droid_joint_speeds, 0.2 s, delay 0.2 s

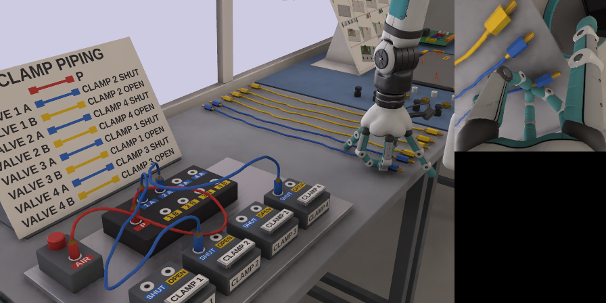R joints 26 42 129 1 8 -114, 389 -159 6, 1 0 -100, 4 100 0, 2, tips 0 -8 133, 102 -33 139, 5 8 133, -6 7 133, -102 -33 138. Torso joints 801. Base. Camera -2 843 558, 57 -69 -45, -77 -64 -1

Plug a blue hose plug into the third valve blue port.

[0.00, -0.13, 0.05, 0.00, 0.08, 0.00, 1.00, 0.000, -0.007, 0.005, -0.006, 0.003, 0.002, 0.002, 0.005, 0.005, -0.005, 0.005, 0.003, 0.008, 0.003, 0.003, 0.000, 0.000, 0.000, 0.00]
